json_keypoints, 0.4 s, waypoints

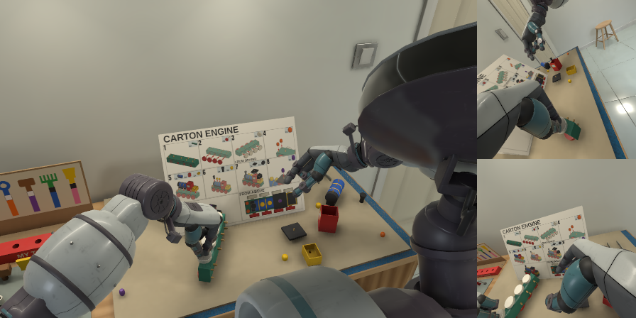R 627 -83 208, -3 75 -66, 97 -14 -22, 34, tips 22 20 154, 21 95 155, 9 55 92. L 570 184 109, 2 0 -100, -35 94 -1, 0, tips 18 -51 153, 25 -63 155, 9 -55 81. Base. Camera -66 326 822, 78 -28 -56, -33 -94 2
{"right": {"points": [631.1, -173.1, 287.3, 600.9, -79.1, 213.9, 652.9, -86.9, 202.3], "thumb": [21.8, 20.4, 153.6], "index": [21.4, 94.9, 155.1], "middle": [8.9, 54.5, 92.2]}, "left": {"points": [567.8, 184.2, 229.2, 566.3, 193.3, 109.1, 573.3, 174.6, 109.3], "thumb": [18.4, -50.6, 153.1], "index": [25.2, -63.1, 154.7], "middle": [8.9, -55.0, 81.1]}, "base": [0.0, 0.0, 0.000]}

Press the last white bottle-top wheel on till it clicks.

{"right": {"points": [630.9, -173.3, 286.7, 600.6, -79.3, 213.4, 652.7, -87.1, 201.7], "thumb": [22.0, 21.1, 153.7], "index": [21.4, 94.7, 155.1], "middle": [8.9, 54.5, 92.3]}, "left": {"points": [567.8, 184.6, 213.3, 566.2, 193.9, 93.2, 573.2, 175.1, 93.4], "thumb": [21.3, -51.5, 153.1], "index": [25.3, -64.8, 154.6], "middle": [8.9, -54.4, 89.4]}}
